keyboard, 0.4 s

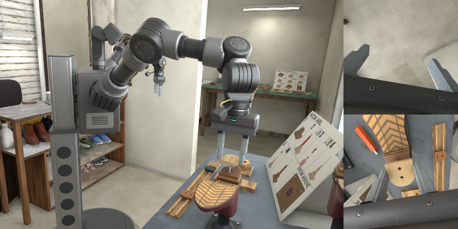R 169 267 619, 0 100 1, -89 0 45, 46. L -81 293 1717, 0 100 0, -29 0 96, 110. Base. Camera 1281, 1 25 97, 100 -4 0

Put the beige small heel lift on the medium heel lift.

R> f2 s2 x11
